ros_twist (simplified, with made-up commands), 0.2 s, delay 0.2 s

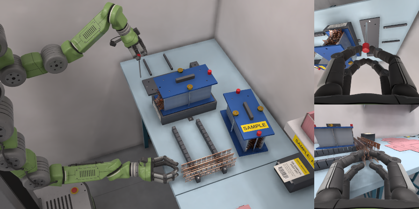R 623 -295 44, 94 -34 0, -34 -94 0, 11, tips 18 -14 147, 18 14 146, -18 14 147, -18 -14 146. L 654 211 251, 41 -7 -91, 17 99 0, 12, tips 18 12 146, 18 -16 146, -18 -6 146, -18 4 146. Base. Camera 354 -950 1278, 20 62 -76, 94 -33 -3

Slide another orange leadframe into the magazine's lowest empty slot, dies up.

right_twist: {linear: {x: 0.035, y: 0.001, z: 0.003}, angular: {x: 0.00, y: 0.00, z: 0.00}}
right_gripper: {position: 0.011}
right_thumb: {thumb_x: 0.000, thumb_y: 0.000, thumb_z: 0.000}
right_index: {index_x: 0.000, index_y: 0.000, index_z: 0.000}
right_middle: {middle_x: 0.000, middle_y: 0.000, middle_z: 0.000}
right_ring: {ring_x: 0.000, ring_y: 0.000, ring_z: 0.000}
left_twist: {linear: {x: 0.000, y: 0.000, z: 0.000}, angular: {x: 0.00, y: 0.00, z: 0.00}}
left_gripper: {position: 0.000}
left_thumb: {thumb_x: 0.000, thumb_y: 0.000, thumb_z: 0.000}
left_index: {index_x: 0.000, index_y: 0.000, index_z: 0.000}
left_middle: {middle_x: 0.000, middle_y: 0.000, middle_z: 0.000}
left_ring: {ring_x: 0.000, ring_y: 0.000, ring_z: 0.000}
cmd_vel: {linear: {x: 0.000, y: 0.000}, angular: {z: 0.00}}
